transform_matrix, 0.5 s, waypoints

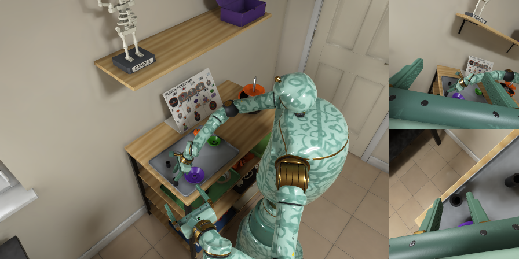R 569 63 91, 44 26 -86, 50 -87 -1, 44. L 383 422 498, 70 -71 -7, -69 -70 17, 110. Base. Camera 182 870 1289, 22 -68 -70, -96 -27 -4
right matrix: 0.749 0.497 0.438 0.569 0.426 -0.868 0.257 0.063 0.508 -0.006 -0.862 0.091; gripper: 0.044
left matrix: 0.167 -0.692 0.702 0.383 0.067 -0.703 -0.708 0.422 0.984 0.165 -0.071 0.498; gripper: 0.110
base: 0.000 0.000 0.000

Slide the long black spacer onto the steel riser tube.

right matrix: 0.749 0.496 0.439 0.573 0.425 -0.868 0.255 0.063 0.508 -0.005 -0.862 0.048
left matrix: 0.166 -0.692 0.702 0.383 0.067 -0.703 -0.708 0.422 0.984 0.165 -0.070 0.498
